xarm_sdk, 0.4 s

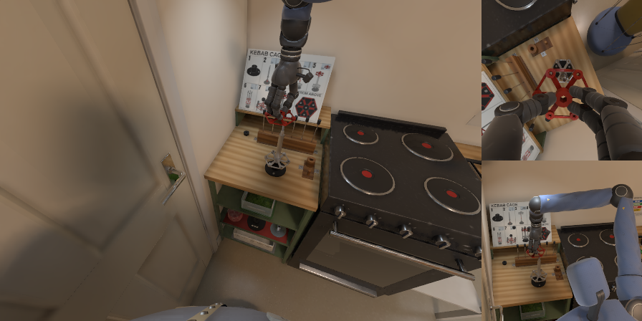R 760 -52 295, -1 -1 -100, -75 67 0, 19, tips 0 -20 175, 15 22 177, -15 21 177. Base. Camera 138 7 655, 69 10 -71, 15 -99 0
arm.set_servo_cartesian([760.2, -52.1, 295.3, 179.8, -0.7, -131.7])
arm.set_gripper_position(107)
arm.move_thumb(0.0, -20.4, 174.9)
arm.move_index(15.2, 21.8, 177.1)
arm.move_middle(-15.2, 20.6, 176.7)
base.move(0.0, 0.0, 0.0)

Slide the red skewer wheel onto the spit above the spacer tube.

arm.set_servo_cartesian([753.8, -56.7, 293.4, 179.5, -0.4, -132.1])
arm.set_gripper_position(23)
arm.move_thumb(0.0, 8.2, 161.0)
arm.move_index(15.2, -1.8, 168.1)
arm.move_middle(-15.2, -2.0, 167.8)
base.move(0.0, 0.1, 0.0)
